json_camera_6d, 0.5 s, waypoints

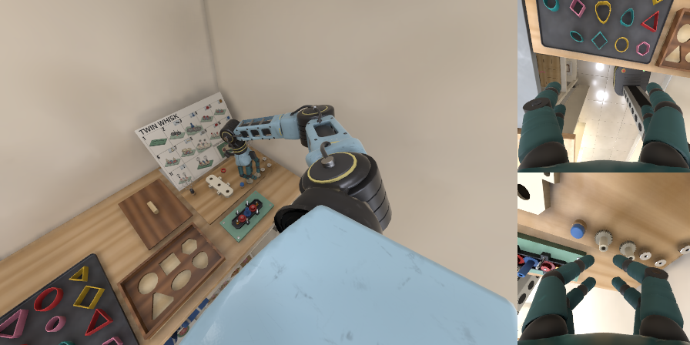R -27 4 787, 32 69 65, 34 -72 60, 24, tips 19 -20 131, 19 20 131, -19 20 131, -19 -20 131. L -431 429 166, 0 64 77, 56 -64 53, 112, tips 19 66 131, 19 -66 131, -19 -66 131, -19 66 131. Base. Head -56 51. Camera 690, 0 -64 -77
{"right": {"position": [-0.027, 0.004, 0.787], "rotation": [-0.885, -0.029, 0.465, 0.340, -0.723, 0.601], "gripper": 0.024, "thumb": [0.019, -0.020, 0.131], "index": [0.019, 0.020, 0.131], "middle": [-0.019, 0.020, 0.131], "ring": [-0.019, -0.020, 0.131]}, "left": {"position": [-0.431, 0.429, 0.166], "rotation": [-0.831, -0.429, 0.354, 0.556, -0.642, 0.528], "gripper": 0.112, "thumb": [0.019, 0.066, 0.131], "index": [0.019, -0.066, 0.131], "middle": [-0.019, -0.066, 0.131], "ring": [-0.019, 0.066, 0.131]}, "base": [0.000, 0.000, 0.000], "head": [-0.982, 0.882]}

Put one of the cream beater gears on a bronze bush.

{"right": {"position": [-0.028, 0.024, 0.811], "rotation": [-0.885, -0.033, 0.465, 0.340, -0.728, 0.595], "gripper": 0.024, "thumb": [0.019, -0.020, 0.131], "index": [0.019, 0.020, 0.131], "middle": [-0.019, 0.020, 0.131], "ring": [-0.019, -0.020, 0.131]}, "left": {"position": [-0.431, 0.429, 0.166], "rotation": [-0.831, -0.430, 0.353, 0.556, -0.642, 0.527], "gripper": 0.112, "thumb": [0.019, 0.066, 0.131], "index": [0.019, -0.066, 0.131], "middle": [-0.019, -0.066, 0.131], "ring": [-0.019, 0.066, 0.131]}, "base": [0.000, 0.000, 0.000], "head": [-0.981, 0.881]}
